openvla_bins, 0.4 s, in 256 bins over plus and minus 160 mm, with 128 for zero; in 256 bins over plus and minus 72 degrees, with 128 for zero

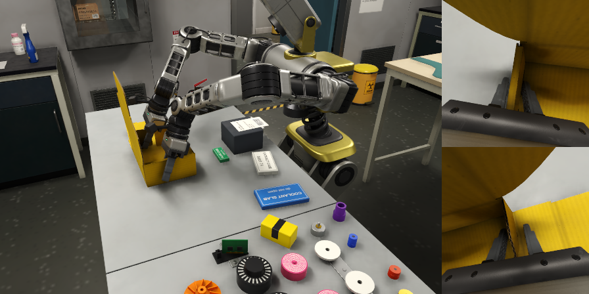R -269 -17 1215, -40 85 33, -34 -47 81, 32. L -167 84 1031, -29 95 15, -33 -24 91, 27. Base. Camera 623, -2 -86 -51

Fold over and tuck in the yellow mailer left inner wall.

131 85 106 128 129 127 74 128 128 128 128 128 128 61 128 128 128
